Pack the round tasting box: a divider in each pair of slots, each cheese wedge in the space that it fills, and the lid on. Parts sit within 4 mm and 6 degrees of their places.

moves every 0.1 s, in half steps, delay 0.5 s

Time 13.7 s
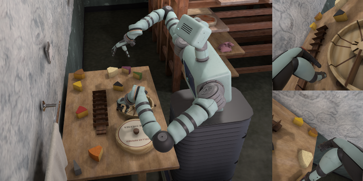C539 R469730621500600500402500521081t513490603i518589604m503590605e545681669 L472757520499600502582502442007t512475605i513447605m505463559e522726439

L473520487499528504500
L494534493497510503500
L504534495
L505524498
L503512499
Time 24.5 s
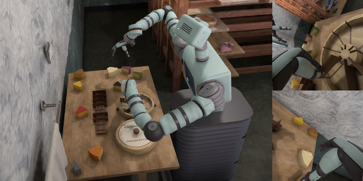C539 R469730621500600500402500521081t513490603i518589604m503590605e545681669 L477757546473596508494506400000t512468605i514457606m505463556e513726454

L503500499504500500500
L503498499
hold
hold
L501506496504500500500
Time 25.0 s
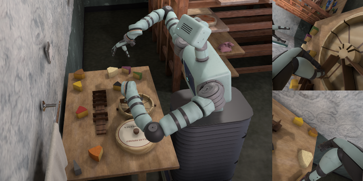C539 R469730621500600500402500521081t513490603i518589604m503590605e545681669 L477759546474596509494507400000t512468605i514457606m505463556e513728454

L501516496509500499500
L501518496
L503514499
L503506499
hold
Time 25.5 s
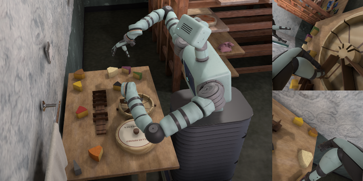C539 R469730621500600500402500521081t513490603i518589604m503590605e545681669 L477759546474596511493509401000t512468605i514457606m505463556e514729453

L503498499
hold
Lt502495498i501504498m500500499
Lt500498500i500501500
L503498499t500501500i500499500m500500501
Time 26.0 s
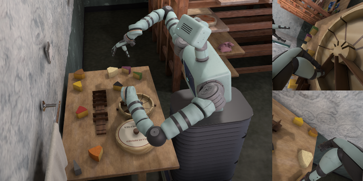C539 R469730621500600500402500521081t513490603i518589604m503590605e545681669 L476764546474596514494513401000t512468605i514457606m505463556e516733453

Lt500501500i500498501m500500501
Lt500501500i499497501
Lt500502499i499496500
L501492498t500505500i499493500m500500501
L494476498500498500500t500506500i499492500m500500503
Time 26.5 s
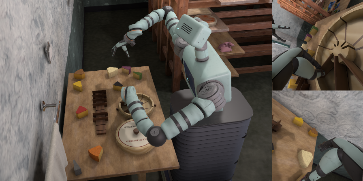C539 R469730621500600500402500521081t513490603i518589604m503590605e545681669 L476764546474596514494513401000t512469605i514457605m505463555e516733453

L481462499t500503500i499492499m500500504
L448466501495492502500m500500504
L409478501490486504500m500500503
L382488500490482504500
L368496501487480506500m500500501
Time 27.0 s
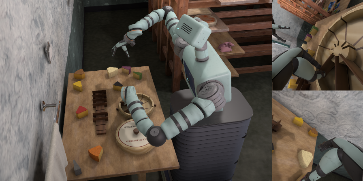C539 R469730621500600500402500521081t513490603i518589604m503590605e545681669 L476763546475596514494513401001t512473605i514454606m505463557e516733453

L385498502489482506500m500500501
L415502498491486505500
L454518497
L486532499
L499534497499498504500
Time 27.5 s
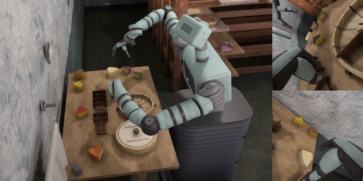C539 R469730621500600500402500521081t513490603i518589604m503590605e545681669 L453757546472596504505505400006t512474605i513447605m505463562e509725462

L503526497
L503512499
hold
hold
hold
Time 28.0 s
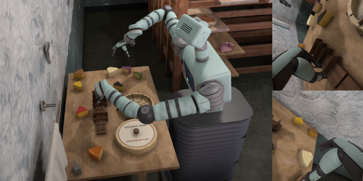C539 R469730621500600500402500521081t513490603i518589604m503590605e545681669 L437763547470595497513500401007t512475605i513447605m505463562e506723477

Lt500497500i500502500
Lt500495500i500504500
Lt500495500
Lt500495500i500504500
Lt500495500i500504500
Lt500495500i500504500
Lt500495500i500505500
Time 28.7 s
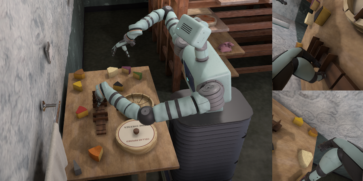C539 R469730621500600500402500521081t513490603i518589604m503590605e545681669 L437766547469595496513500401006t512474605i513447605m505463562e506725477

Lt500499500i500505500
Lt501496499i501503499
Lt501493497i501506497m500500498
L503496497t501492497m500500497
L507482498500502500500t501491497i501507497
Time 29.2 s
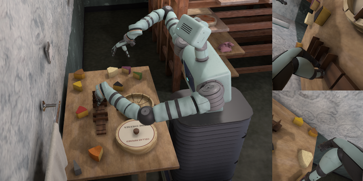C539 R469730621500600500402500521081t513490603i518589604m503590605e545681669 L437766547469595496513500401000t512467605i513453605m505463562e506725477

L515464500500504500500i501508498m500500497
L544448502503516499500m500500497
L577440507504530500500
L610456509504544500500m500500497
L632478514505552498500
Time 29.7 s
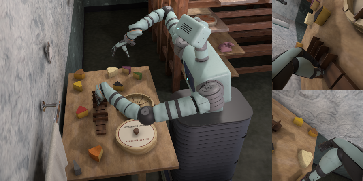C539 R469730621500600500402500521081t513490603i518589604m503590605e545681669 L437766546469595496513500401000t513466605i514454605m505463561e506725477

L630492513505552498500
L616500512503548497500
L581504508501534496500
L543506504501518496500
L520504499501508498500
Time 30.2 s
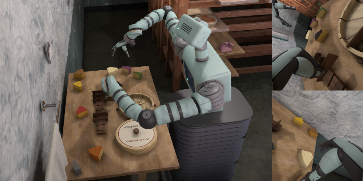C539 R469730621500600500402500521081t513490603i518589604m503590605e545681669 L453754548469595505491502400000t513465605i514454606m505463557e507723467

hold
L504496500
hold
L503498499501502498500
L501502496501508496500
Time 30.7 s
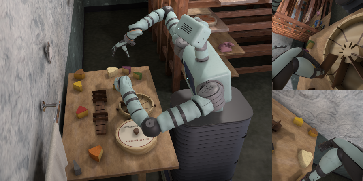C539 R469730621500600500402500521081t513490603i518589604m503590605e545681669 L478754552474595517458505410000t513465605i514454606m505463555e511728461

L500504496504512495500
L501506498503510497500
L503508499
L504508500
L504506501
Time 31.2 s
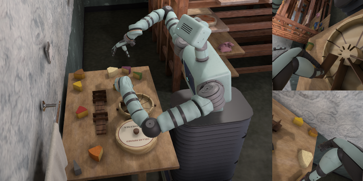C539 R469730621500600500402500521081t513490603i518589604m503590605e545681669 L479755552475595518455506411000t513465605i514454606m505463555e511728461

L503504499
L501502496
L501502496503500499500
L501502498503500497500
hold
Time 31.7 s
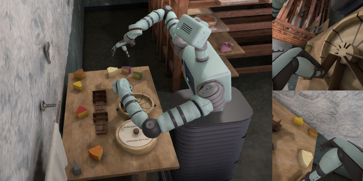C539 R469730621500600500402500521081t513490603i518589604m503590605e545681669 L479758552478595521450508414000t513465605i514454606m505463555e511730462

L503498499
hold
hold
L503490497t501493498
L503480497
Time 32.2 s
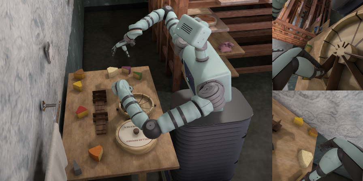C539 R469730621500600500402500521081t513490603i518589604m503590605e545681669 L479759552480595523450510414000t512465605i514454606m505463555e512732462

L503476499
L503478499
L503486499
hold
hold
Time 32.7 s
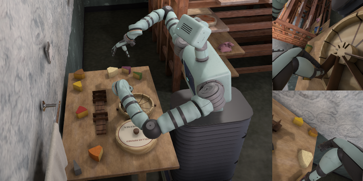C539 R469730621500600500402500521081t513490603i518589604m503590605e545681669 L479758551480595523451510414000t512465605i514454606m505463555e511732462

L501500498497496497500
L499504497492494493500
L498506499
L502506501496500499500
L504508500
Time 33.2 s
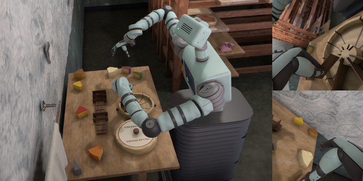C539 R469730621500600500402500521081t513490603i518589604m503590605e545681669 L479755552480595523451510414000t512466605i514454606m505463555e511729462

L504506500
L503504499
L501502498502500501500
L501502498504500500500
L503502497505500498500
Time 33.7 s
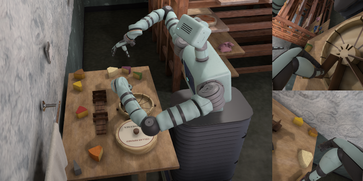C539 R469730621500600500402500521081t513490603i518589604m503590605e545681669 L478757552483597518453508412000t512466605i514454606m505463555e510728464

hold
hold
L501498498
hold
L503498499501500498500
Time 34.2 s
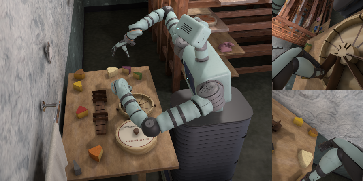C539 R469730621500600500402500521081t513490603i518589604m503590605e545681669 L478759552483597520453510412000t512466605i514454606m505463555e511730463

L503506499501500496500
L501514496504500495500
L501516496
L501516498
L503508499
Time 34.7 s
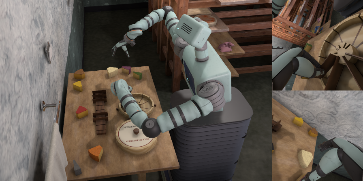C539 R469730621500600500402500521081t513490603i518589604m503590605e545681669 L478759551484597520453511412000t512466605i514454606m505463555e511731463

hold
hold
L503498499t501495499i501506498
Lt500498499i500502499
L501498498t500501500i500499500
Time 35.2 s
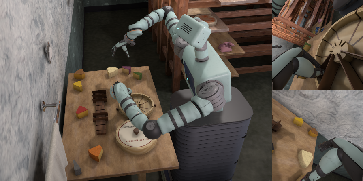C539 R469730621500600500402500521081t513490603i518589604m503590605e545681669 L478764551487597522453514413000t512466605i514454606m505463555e512734464

Lt500501500i500499500
L503496499t500502500i500498500
L503492499t500503500i500498500
L496476499500498500500t500506500i499494500m500500501
L487462499499494502500t500507500m500500502
L462468504499482504500
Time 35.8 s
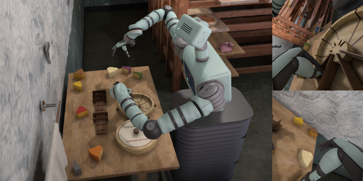C539 R469730621500600500402500521081t513490603i518589604m503590605e545681669 L478764551486597522453513413000t512467605i513453606m505463555e512734464

L432480508495470507500m500500502
L409488511494462509500m500500502
L396494513494454510500
L393496514492450510500i500500499m500500502
L395496514490452509500
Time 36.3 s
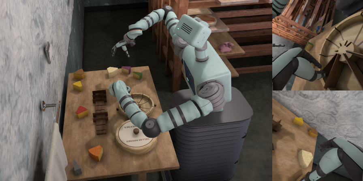C539 R469730621500600500402500521081t513490603i518589604m503590605e545681669 L475759552485597521457512411005t512473605i513448606m505463557e511731464

L414498511492462510500m500500502
L437502507494472509500m500500502
L464518503496482505500
L489534500m500500502
L501534498
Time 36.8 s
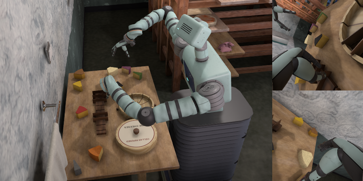C539 R469730621500600500402500521081t513490603i518589604m503590605e545681669 L448757555473596506494504400007t512475605i513447605m506463559e506724475

L501526496
L503512497
L504502500
hold
hold
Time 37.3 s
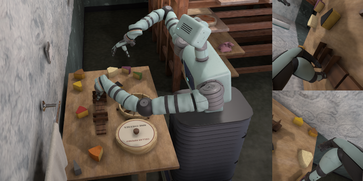C539 R469730621500600500402500521081t513490603i518589604m503590605e545681669 L436763556470595496512500401007t512475605i513447605m506463562e505721488

Lt501495499i500501500
Lt500493499i500504500
hold
Lt500496500i500504500
Lt500497500i500504500
Lt500497500i500504500
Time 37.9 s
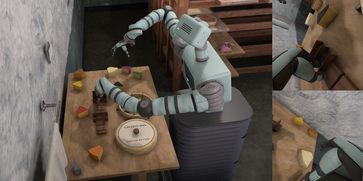C539 R469730621500600500402500521081t513490603i518589604m503590605e545681669 L436766556470595496512500401007t512475605i513447605m506463563e506723488

Lt500496500i500504500
Lt500501500i500505500
Lt500499499i500502499
Lt501494498i501506498m500500498
L503494497i501505497m500500497
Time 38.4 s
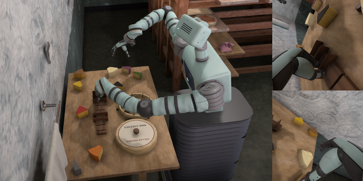C539 R469730621500600500402500521081t513490603i518589604m503590605e545681669 L436766556470595496512500401000t512468604i513452605m506463563e506723488

L505480498t501490498i501505498
L512464498500506500500m500500497e495482491
L533448498502522501500t501492498i501507498m500500497e494480478
L556440499502540501500t501494498
L580456499503558499500m500500497
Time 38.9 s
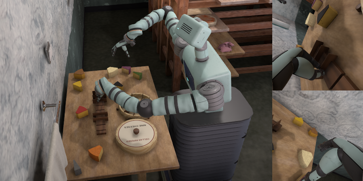C539 R469730621500600500402500521081t513490603i518589604m503590605e545681669 L436766557470595496512500401000t512468604i514456606m506463562e506723488

L595478499503572499500
L601490499503576497500
L603496502503578497500
L603498502503578497500
L601498501502578494500
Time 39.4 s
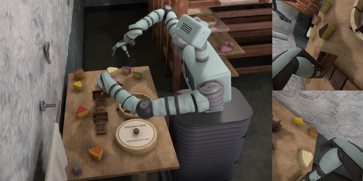C539 R469730621500600500402500521081t513490603i518589604m503590605e545681669 L444755557469595504490501400000t512465605i513454606m506463557e505719482

L594498503502572494500
L583500503501564496500
L558504501501544496500
L532504500499524497500
L515502500499510497500
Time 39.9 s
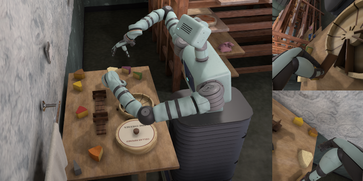C539 R469730621500600500402500521081t513490603i518589604m503590605e545681669 L472753558481595525427503431000t512466605i514454606m506463555e506725477

L507498498501504498500
L503498499
hold
hold
L503502497499502502500
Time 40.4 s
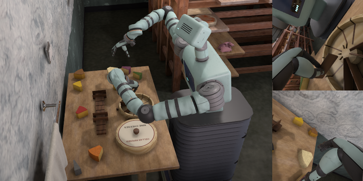C539 R469730621500600500402500521081t513490603i518589604m503590605e545681669 L488754559495595531406506467000t512466605i514454606m506463555e506726481

L501506496500504504500
L501508496
L503508497
L504506500
L506506500
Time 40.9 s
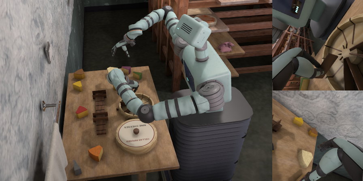C539 R469730621500600500402500521081t513490603i518589604m503590605e545681669 L488755559496595531405506468000t512466605i514454606m506463555e506726481

L504504500
L503502499
L501502496501500498500
L501502496501500496500
L501500498501500496500
